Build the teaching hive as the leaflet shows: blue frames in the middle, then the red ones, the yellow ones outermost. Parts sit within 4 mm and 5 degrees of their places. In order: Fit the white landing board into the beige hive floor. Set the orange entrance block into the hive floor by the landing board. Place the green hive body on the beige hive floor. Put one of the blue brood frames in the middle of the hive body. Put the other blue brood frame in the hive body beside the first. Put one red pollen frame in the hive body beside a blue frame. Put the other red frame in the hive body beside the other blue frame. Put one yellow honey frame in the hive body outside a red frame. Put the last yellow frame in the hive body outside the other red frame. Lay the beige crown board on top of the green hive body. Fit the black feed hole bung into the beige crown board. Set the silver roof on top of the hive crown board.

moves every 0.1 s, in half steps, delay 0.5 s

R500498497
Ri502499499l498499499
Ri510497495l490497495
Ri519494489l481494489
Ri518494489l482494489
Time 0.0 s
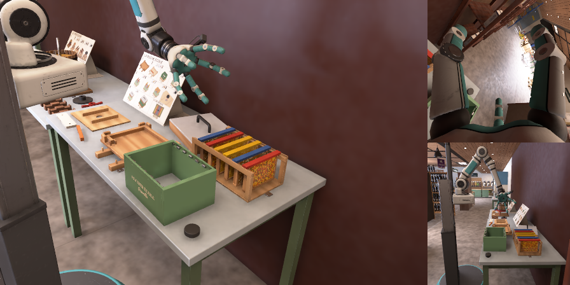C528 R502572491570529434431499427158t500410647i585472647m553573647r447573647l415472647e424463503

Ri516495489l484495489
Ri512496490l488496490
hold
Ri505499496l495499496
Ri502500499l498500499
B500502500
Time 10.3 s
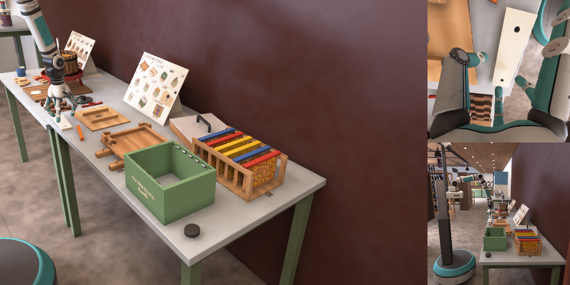C528 R332667629501600503401501514071t500457647i613463629m525535646r474535646l387463629e313511590

R499498494502536501500
R501498496502534501500
R502498494502534501500
R501498493502536501500
R499498494500536500500
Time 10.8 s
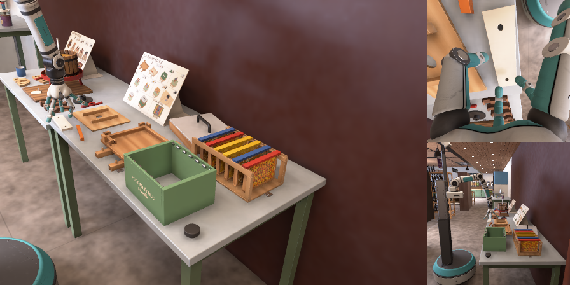C528 R332667628501600502412500547071t500457647i613463629m525535646r474535646l387463629e313510590

R501498496500536500500
R501498496502536501500
R499498494500536503500
R499498494500536503500
R501498496500534500500
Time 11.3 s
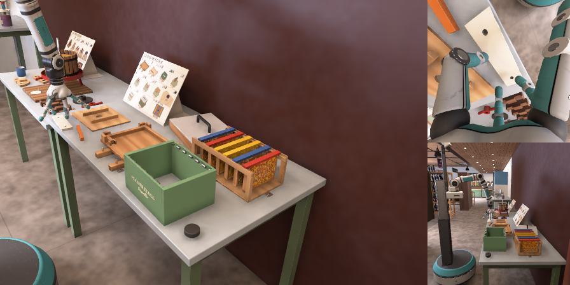C528 R332667627501600503433499574071t500457647i613463629m525535646r474535646l387463629e314510589

R502498494500534500500
R499498494502536501500
R499498494502536501500
R501498496502536501500
R501498496502536501500
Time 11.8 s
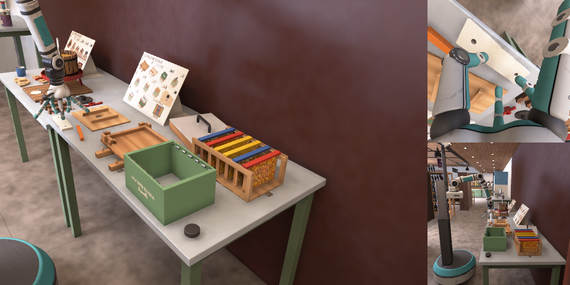C528 R332667627501600503463498593071t500457647i613463629m525535646r474535646l387463629e314510589

R501498496500536500500
R501498496500536500500
R501498496502536501500
R502498494502534501500
R502500494499534502500
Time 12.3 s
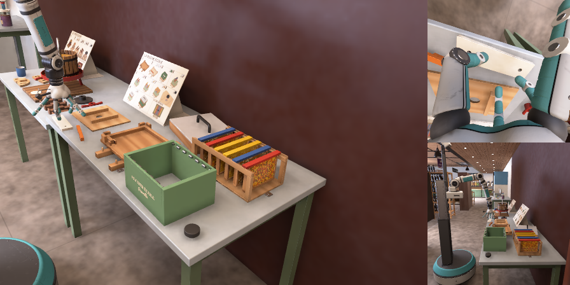C528 R332667626501600503497497600071t500457647i613463629m525535646r474535646l387463629e314510589

R501500496499536502500
R501500496499536502500
R501500496499536502500
R501500496499536502500
R499500494499534502500
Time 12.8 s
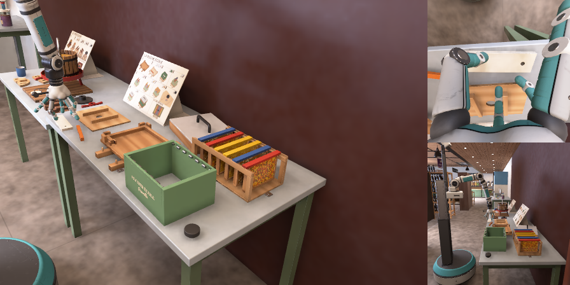C528 R332667625501600503531497595071t500457647i613463629m526535646r474535646l387463629e314509589

R499500494500534500500
R501500496500532500500
R501498496499524502500
R501498496499516502500
R500498497500508500500
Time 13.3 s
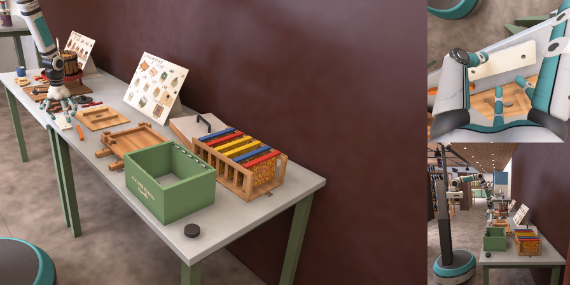C528 R332667625501600501562499579071t500457647i613463629m525535646r474535646l387463629e314510589

hold
hold
hold
R500516497
R500534497502500501500
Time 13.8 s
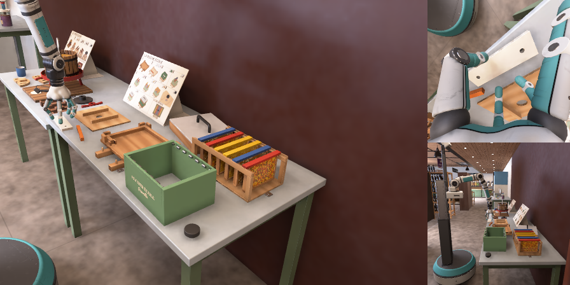C528 R332667624500600500580500560071t500457647i613463629m525535646r474535646l387463629e315510589

R500536497
R500526497
R500512497
hold
hold
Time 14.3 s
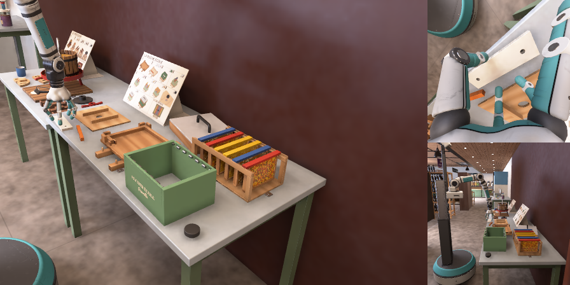C528 R332670624500600500580500560071t500457647i613463629m526535646r474535646l387463629e315512589

Rt500504500m498498500r502498500
Rt500505500m497496500r503497500
Rt500505500
Rt500505500m498496500r502497500
Rt500505500m498496500r502497500
Rt500505500m498497500r502497500
